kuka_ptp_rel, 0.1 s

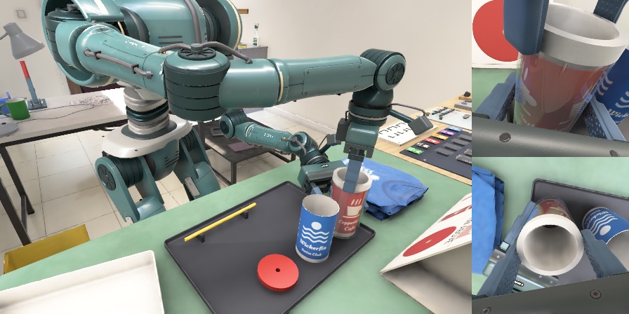R joints 82 8 -83 61 -100 92 48, 555 -29 141, 0 0 -100, 7 -100 0, 72. L joints 11 -3 -20 88 -139 33 -41, 558 -32 62, 72 -64 -27, -67 -75 0, 72. Torso joints 411. Base. Camera 599 -548 435, -46 75 -47, 85 53 0

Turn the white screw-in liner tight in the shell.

R: PTP_REL {A1 -0.23, A2 -0.01, A3 0.41, A4 0.16, A5 -0.50, A6 0.24, A7 11.68}
R: GRIP(62.5)
L: GRIP(68.4)
